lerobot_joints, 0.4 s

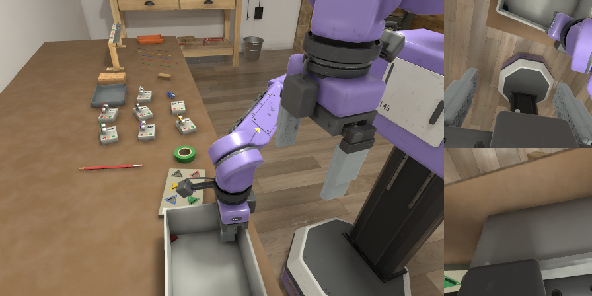R joints 88 -16 86 24 60 101 20, 620 63 25, 4 2 -100, 18 98 3, 0. L joints 147 11 32 67 9 -107 57, 562 168 300, 0 0 -100, 0 -100 0, 94. Torso joints 649. Camera 763 374 520, -29 -74 -61, -94 35 2
{"right_j1.pos": 87.6, "right_j2.pos": -16.4, "right_j3.pos": 86.1, "right_j4.pos": 24.1, "right_j5.pos": 60.3, "right_j6.pos": 101.4, "right_j7.pos": 19.6, "right_grip.pos": 0, "left_j1.pos": 146.6, "left_j2.pos": 11.4, "left_j3.pos": 31.7, "left_j4.pos": 66.6, "left_j5.pos": 8.7, "left_j6.pos": -107.4, "left_j7.pos": 57.4, "left_grip.pos": 100, "t1.pos": 649.2}

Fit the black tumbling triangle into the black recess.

{"right_j1.pos": 87.3, "right_j2.pos": -16.9, "right_j3.pos": 86.7, "right_j4.pos": 23.7, "right_j5.pos": 60.2, "right_j6.pos": 98.8, "right_j7.pos": 21.0, "right_grip.pos": 0, "left_j1.pos": 146.4, "left_j2.pos": 11.4, "left_j3.pos": 31.7, "left_j4.pos": 66.4, "left_j5.pos": 8.8, "left_j6.pos": -107.5, "left_j7.pos": 57.4, "left_grip.pos": 100, "t1.pos": 649.1}
